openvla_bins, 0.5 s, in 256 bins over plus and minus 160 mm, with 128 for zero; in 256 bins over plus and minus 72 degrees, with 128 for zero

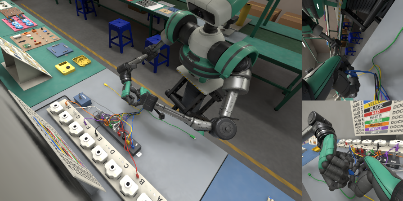R -74 15 925, 65 71 27, -45 65 -61, 1, tips 18 36 106, 19 59 108, 6 45 63, -10 42 56, -22 42 51. L -77 1 917, -65 25 71, -43 65 -63, 14, tips 17 -27 107, 17 -67 108, 6 -44 74, -10 -40 66, -21 -39 59. Base. Camera 796, 6 -67 -74

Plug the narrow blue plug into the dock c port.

128 128 128 128 128 128 0 128 128 128 128 128 128 128 128 128 128 128 128 128 128 128 128 128 128 128 128 128 14 128 124 128 129 134 128 128 128 128 128 128 128 128 128 128 128 128 128
